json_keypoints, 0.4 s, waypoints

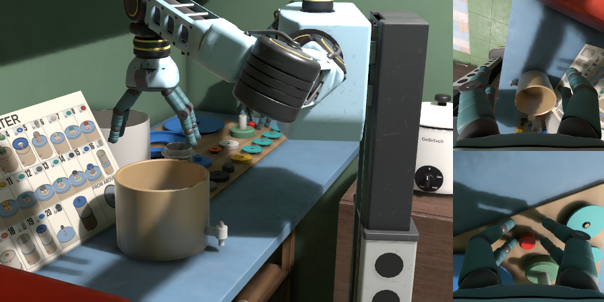R 185 -764 22, 0 0 -100, -77 64 0, 41, tips 19 -28 131, 19 29 131, -19 29 131, -19 -29 131. L 330 285 296, 0 0 -100, 100 -5 0, 112, tips 18 66 131, 19 -66 131, -19 -66 131, -19 66 131. Base. Camera 132 1408 640, 6 -95 -31, -100 -7 1
{"right": {"points": [185.3, -763.5, 142.5, 208.6, -783.0, 22.4, 161.7, -744.4, 22.5], "thumb": [18.5, -28.4, 131.0], "index": [18.6, 28.6, 131.0], "middle": [-18.6, 28.6, 130.9], "ring": [-18.6, -28.7, 130.9]}, "left": {"points": [329.9, 285.7, 416.3, 395.3, 281.6, 296.1, 263.8, 288.7, 296.5], "thumb": [18.3, 65.9, 130.7], "index": [18.6, -66.2, 131.0], "middle": [-18.6, -66.2, 131.1], "ring": [-18.6, 65.9, 131.2]}, "base": [0.0, 0.0, 0.000]}

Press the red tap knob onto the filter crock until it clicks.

{"right": {"points": [184.3, -765.2, 143.2, 201.5, -779.5, 23.1, 166.5, -750.7, 23.2], "thumb": [18.5, -20.2, 131.4], "index": [18.6, 20.2, 131.6], "middle": [-18.6, 20.3, 131.5], "ring": [-18.6, -20.7, 131.3]}, "left": {"points": [330.1, 283.0, 417.2, 395.6, 279.1, 297.0, 264.1, 286.2, 297.3], "index": [18.6, -66.6, 131.1], "middle": [-18.6, -65.9, 131.2], "ring": [-18.6, 66.2, 131.5]}, "base": [0.0, -0.1, 0.000]}
